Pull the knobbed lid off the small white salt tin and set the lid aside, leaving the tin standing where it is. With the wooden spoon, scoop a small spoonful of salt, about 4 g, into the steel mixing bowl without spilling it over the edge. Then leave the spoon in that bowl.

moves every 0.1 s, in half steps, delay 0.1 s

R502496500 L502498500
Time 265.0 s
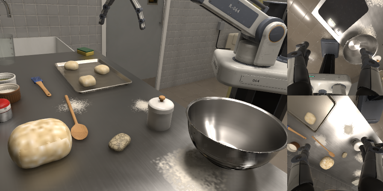C527 R484528445500600500598500482126t500425646i512574647m488574647e507477449 L610522332501600500402501518126t500575645i512426647m488426647e624470350

hold
hold
R504498501
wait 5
R504498501t500501500i500499500m500499500
R509504494500506500500t500509500i500491500m500491500
R517514483500512500500t500512500i500488500m500488500
R532526469500520500500t500511499i500489499m500489499
R542536457500526500500t500508499i500490499m500490499
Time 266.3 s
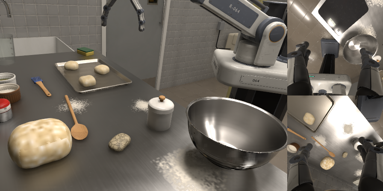C527 R486530442500600500597500476111t500435646i512563647m488563647e510480446 L610522332501600500402501518126t500575645i512426647m488426647e624470350

R550542448500530500500t500506500i500489500m500489500
R550544446500534500500t500506500i500488500m500488500
R552544444500534500500t500506500i500488499m500488499
R552542444500534500500t500507500i500488494m500488494
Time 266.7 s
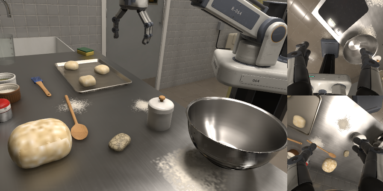C527 R496540431500600501589500455089t500444646i512550647m488550647e520488437 L610522332501600500402501518126t500575645i512426647m488426647e624470350

R552542444498534500500t500508500i500487489m500487489
R552542444498536500500t500509500i500487486m500487486
R555540443500536500500t500509496i500489490m500489490
R555538441500536500500t500509492i500492495m500492495
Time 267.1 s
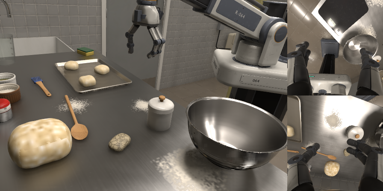C527 R506549419500600500575500434061t500453645i512532634m488532634e530497427 L610522332501600500402501518126t500575645i512426647m488426647e624470350

R555536441498536500500t500509488i500498498m500498498
R553534442498536500500t500512487i500497499m500497499
R550536448500534500500t500510492
R545540453500530500500t500506498i500499500m500499500
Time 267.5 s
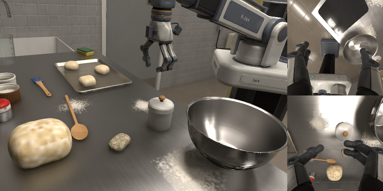C527 R517557407500600500555500417042t500468631i512527630m488527630e539503418 L610522332501600500402501518126t500575645i512426647m488426647e624470350

R535540465498522500500t500500504i500495499m500495499
R522538479498514500500t500494503i500499500m500499500
R512538490498508500500t500502498i500501500m500501500
R507540493t500505496i500496499m500496499
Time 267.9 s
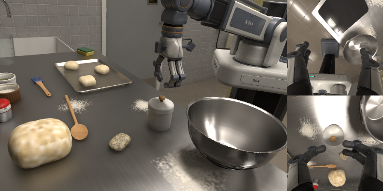C527 R523566400500600500543500410039t500468633i512524630m488524630e544511414 L610522332501600500402501518126t500575645i512426647m488426647e624470350

R505534497500502500500t500501497i500501500m500501500
R504528501t500503498i500501500m500501500
R502514502t500501500i500503501m500503501
R502504502
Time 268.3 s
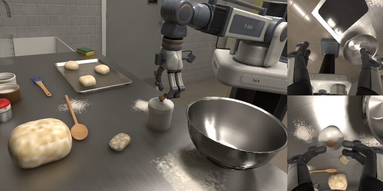C527 R524574399500600500541500409035t500472629i512525630m488525630e544516414 L610522332501600500402501518126t500575645i512426647m488426647e624470350

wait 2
R502496500
hold
R504494501
hold
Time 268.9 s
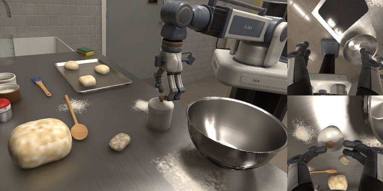C527 R524574399500600500541500409036t500473630i512526631m488526631e544515414 L610522332501600500402501518126t500575645i512426647m488426647e624470350

hold
hold
R496498511t500503500i500499500m500499500
R493502519t500508497i500495498m500495498
R495514519t500503499i500498499m500498499
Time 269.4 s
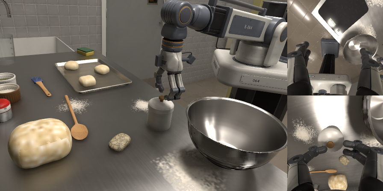C527 R523574401500600500541500409034t500474629i512525631m488525631e544516416 L610522332501600500402501518126t500575645i512426647m488426647e624470350

R498524512t500506497i500495498m500495498
R501526504t500501501i500496501m500496501
R502522502
R502512500t500501502i500497501m500497501
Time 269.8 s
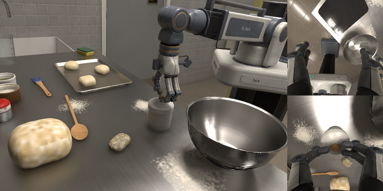C527 R523579403500600500541500409023t500480628i512520630m488520630e543520417 L610522332501600500402501518126t500575645i512426647m488426647e624470350

Rt500502501i500496500m500496500
R502498500t500503500i500495500m500495500
Rt500504500i500495500m500495500
Rt500499500i500495500m500495500
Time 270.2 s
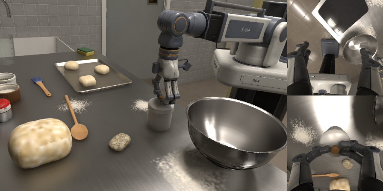C527 R523580403500600500541500409017t500481629i512516630m488516630e543520417 L610522332501600500402501518126t500575645i512426647m488426647e624470350

Ri500495500m500500501
Ri500495500m500501500
R502498502i500495500
Rt500504499i500498499m500497499
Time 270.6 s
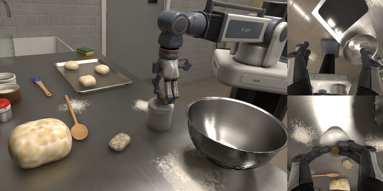C527 R523580402500600500541500409016t500480630i512510631m488515631e543520417 L610522332501600500402501518126t500575645i512426647m488426647e624470350

Rt500509496i500495497m500493497
Rt500511495i500495496m500491496
Rt500511494i500493495m500491495
R502496500t500512494i500491495m500489494
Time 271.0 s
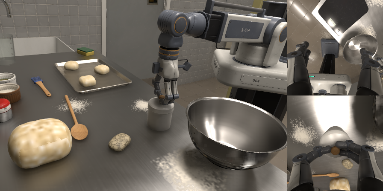C527 R523580403500600500541500409010t500484628i512508629m488513630e543521417 L610522332501600500402501518126t500575645i512426647m488426647e624470350

R502492500t500511494i500492496
R502486500t500512495i500492497m500487494
R502484500m500486494
R502478500t500512494i500492496m500486493
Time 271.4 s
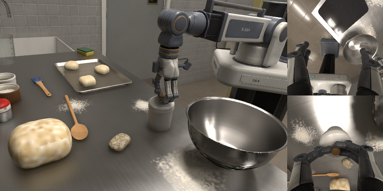C527 R523579403500600500541500409007t500486628i512506629m488513630e543519417 L610522332501600500402501518126t500575645i512426647m488426647e624470350

R502468502
R502464502
R502468502
R502478500
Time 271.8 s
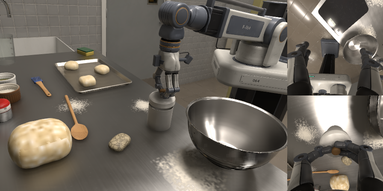C527 R523573403500600500541500409007t500486628i512506629m488513630e543514417 L610522332501600500402501518126t500575645i512426647m488426647e624470350

R502488500
hold
hold
hold
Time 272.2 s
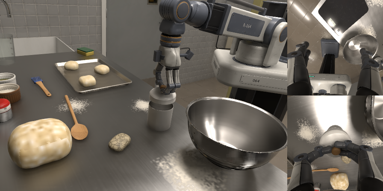C527 R523571403500600500541500409007t500486628i512506629m488513630e543513417 L610522332501600500402501518126t500575645i512426647m488426647e624470350

Ri500493496m500485492
hold
R502498502
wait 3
R491498505500506500500
R479498506500516500500
R459498511500528502500
R447496515500538502500
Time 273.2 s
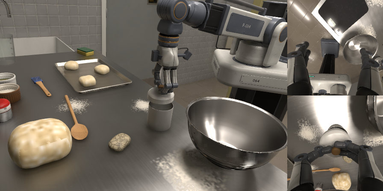C527 R519571403500600500534500406007t500486628i512506629m488513630e539514417 L610522332501600500402501518126t500575645i512426647m488426647e624470350

R436496517500546500500
R432500518500548500500
R432506518500548502500t500512494m500484491
R434514519500548502500
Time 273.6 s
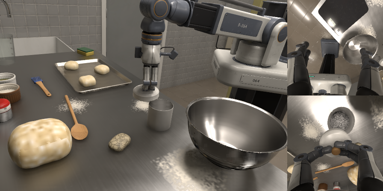C527 R506572407500600500502500400007t500486628i512506629m488513630e526514419 L610522332501600500402501518126t500575645i512426647m488426647e624470350

R444532517500542500500
R455550512500532500500
R474564508500518502500m500484490
R491570505500508502500t500514492i500491495m500482489
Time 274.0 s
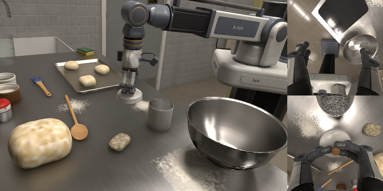C527 R494580410501600500475500403007t500486628i512506629m488513630e517522420 L610522332501600500402501518126t500575645i512426647m488426647e624470350

R502564502t500516491i500490495m500481488
R504552501t500517490i500489494m500480487
R504536501t500518490i500489494
R502524500t500514492i500492496m500482489
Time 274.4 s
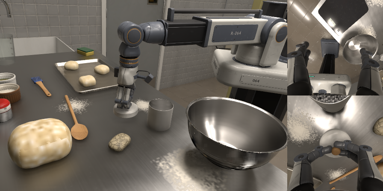C527 R494594410500600500473500404005t500486628i512504629m488513630e517532421 L610522332501600500402501518126t500575645i512426647m488426647e624470350

R502514500t500512494i500494497m500483490
R502510500t500509496i500496498m500487493
R502506500t500503498i500498499m500495498
R502500502t500499500i500501500m500500501
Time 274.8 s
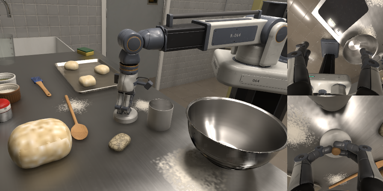C527 R494597410500600500474500404005t500486628i512504630m488513630e517534421 L610522332501600500402501518126t500575645i512426647m488426647e624470350

Rt500498500i500502500m500502501
Rt500498500i500503500m500503501
Rt500497500i500504500m500504501
Rt500488501i500517499m500512500
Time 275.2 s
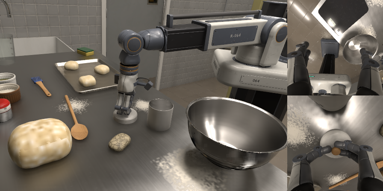C527 R494597410500600500474500404011t500483628i512506630m488515630e517534421 L610522332501600500402501518126t500575645i512426647m488426647e624470350

Rt500486502i500520500m500514501
Rt500488502i500522500m500513501
Rt500499500m500510501
Rt500504499i500503501
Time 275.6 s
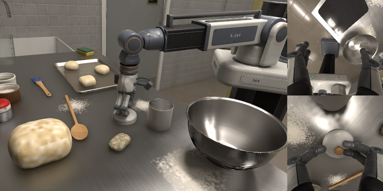C527 R494597410500600500474500404041t500470630i512528629m488528630e517534421 L610522332501600500402501518126t500575645i512426647m488426647e624470350

Ri500498501
Ri500496501m500502502
Ri500495501m500500502
Ri500495501m500499502
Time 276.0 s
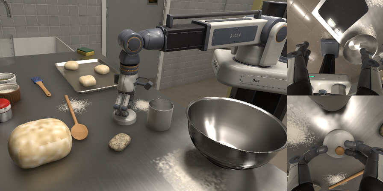C527 R494597410500600500474500404037t500474629i512526630m488530630e517534421 L610522332501600500402501518126t500575645i512426647m488426647e624470350

Ri500496501m500498502
Rm500497502
Rm500497501
Rm500497501
Rm500497501
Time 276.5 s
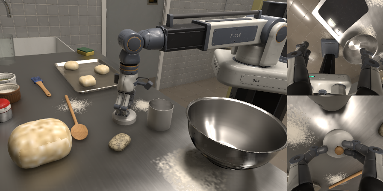C527 R494597410500600500474499404033t500475629i512522631m488528631e517534421 L610522332501600500402501518126t500575645i512426647m488426647e624470350

Ri500501500m500497501
Rm500497501
hold
hold
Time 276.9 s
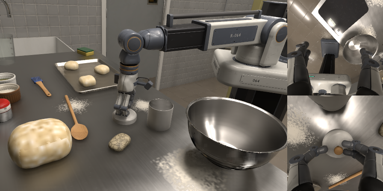C527 R494597410500600500474499404032t500475629i512523631m488525631e517534421 L610522332501600500402501518126t500575645i512426647m488426647e624470350

R502486502i500501500
R498470502500502500500t500504500i500497500m500495500
R480452497500512500500t500502499i500497499m500497498
R457448492498526502500t500508497i500492497m500493496
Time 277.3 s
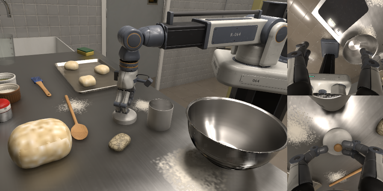C527 R492592410500600500470500404027t500477629i512521631m488522631e515530420 L610522332501600500402501518126t500575645i512426647m488426647e624470350

R425462487495542503500t500499500i500499500m500498500
R403484485493556503500t500506498i500495498m500494498
R391496483493562505500t500499502i500502502m500501502
R392498481495562505500t500503500i500497500m500497500
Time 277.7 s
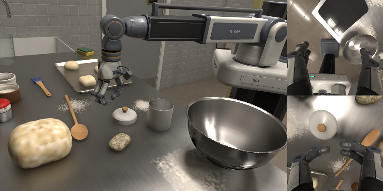C527 R473587406497600496438495422019t500481628i512517629m488517629e498526418 L610522332501600500402501518126t500575645i512426647m488426647e624470350

R396498482495560507500t500498502i500502502m500502502
R403504483495556507500i500502501m500502501
R429524489495542505500
R455542492497526504500
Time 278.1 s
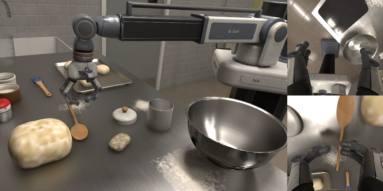C527 R453590403492600495413491451022t500480629i512519631m488519631e481528415 L610522332501600500402501518126t500575645i512426647m488426647e624470350

R480544497499512504500
R496534499
R504516501
R504504501
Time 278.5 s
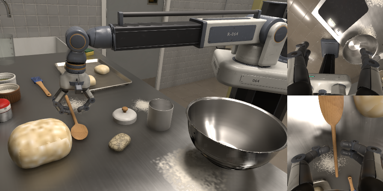C527 R450597402491599496411490456023t500479630i512519631m488520631e479535414 L610522332501600500402501518126t500575645i512426647m488426647e624470350

hold
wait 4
R504494501
hold
hold
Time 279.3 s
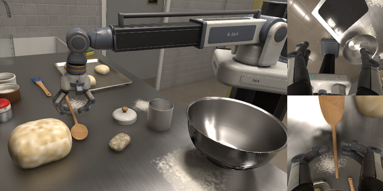C527 R450598402491599495411489456023t500479630i512519631m488520631e480535414 L610522332501600500402501518126t500575645i512426647m488426647e624470350

hold
R500508500
R496518499
R496524499
R500522500t500505500i500496500m500496500
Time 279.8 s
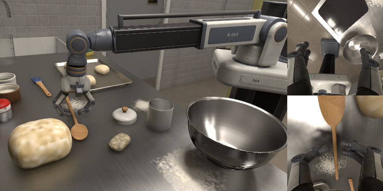C527 R450600402491599496411490456023t500479630i512519631m488520631e479538414 L610522332501600500402501518126t500575645i512426647m488426647e624470350

R502518500t500506500i500495500m500495500
R502512500i500495500m500495500
R502508500i500495500m500495500
Rt500501501i500495500m500495500
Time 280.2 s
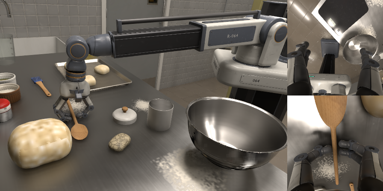C527 R450603402491599496411490456012t500486628i512515631m488515631e479541414 L610522332501600500402501518126t500575645i512426647m488426647e624470350

Rt500501502i500495500m500495500
Rt500496502i500497500m500497500
Rt500504498i500495497m500495497
Rt500511493i500490493m500490493
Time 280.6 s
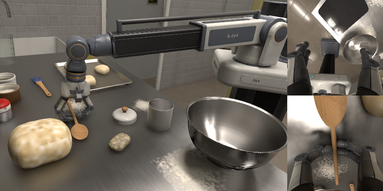C527 R450604402490599495411489456008t500486628i512511631m488511631e479541414 L610522332501600500402501518126t500575645i512426647m488426647e624470350

Rt500516490i500486491m500486491
Ri500487492
Rt500515492i500486492m500486492
hold
hold
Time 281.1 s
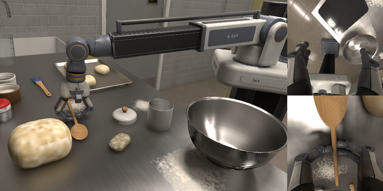C527 R449604401490599495411489456004t500488626i512510629m488510629e479541414 L610522332501600500402501518126t500575645i512426647m488426647e624470350

R502494500
R502484500
R502468502
R504454503
R504438503
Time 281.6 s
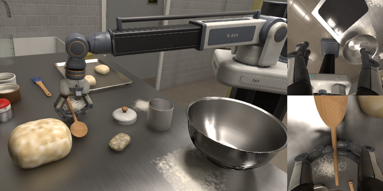C527 R450599402491599495411490456004t500489626i512510630m488510630e479537414 L610522332501600500402501518126t500575645i512426647m488426647e624470350

R502432500
R502442500
R502458500
R502476500
